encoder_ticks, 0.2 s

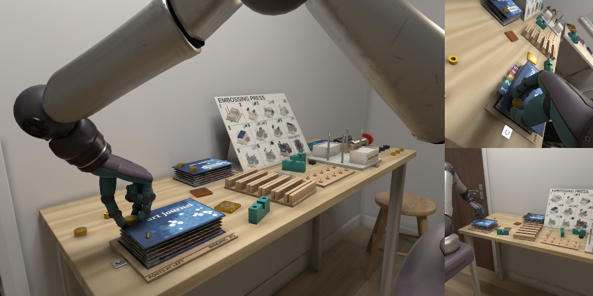R joints -37 50 -5 65 -28 85 127, 568 221 65, 0 0 -100, 8 -100 0, 17, tips 14 31 124, 24 63 125, 6 64 126, -10 43 56, -22 42 51. Torso joints 585. Base. Camera 83 433 298, 71 -67 -21, -69 -72 -3
1625,2621,1994,2792,1725,3012,3493,17,14,31,124,24,63,125,6,64,126,-10,43,56,-22,42,51,585,0,0,2048

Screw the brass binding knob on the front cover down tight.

1626,2625,1992,2783,1732,3023,3500,2,16,40,121,23,58,124,6,58,123,-10,43,56,-21,41,51,586,0,0,2048
